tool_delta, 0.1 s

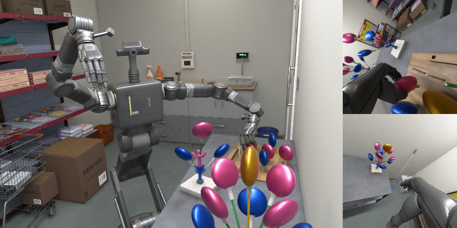R -263 138 936, 0 100 1, 48 1 -88, 96, tips 15 -12 123, 21 106 124, 4 106 125, -13 107 122, -28 104 102. L 399 617 1380, 17 94 -30, 87 0 50, 28, tips 16 -25 126, 21 -69 126, 4 -68 125, -10 -40 66, -21 -39 60. Base. Camera 1547, -2 28 96, 100 6 0

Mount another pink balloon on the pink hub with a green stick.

R500500500500500500500 L506506446504499503485t501485496i500508498m500506498r500500500l501500500 B500500500
